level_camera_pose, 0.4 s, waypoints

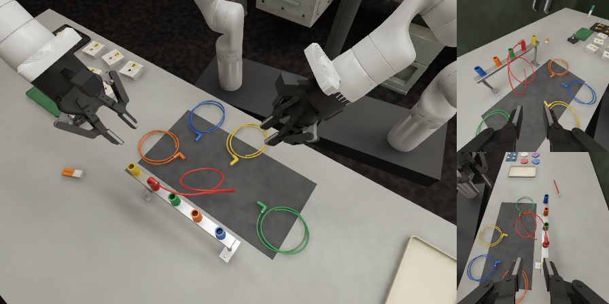R -220 381 264, 46 85 -25, -52 3 -85, 33. L 71 431 281, -66 74 -11, -16 0 99, 32. Camera 678, -4 88 47, 100 5 0
R445595316546585475448503415033 L518608320434574489484500599032

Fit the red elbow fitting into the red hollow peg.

done
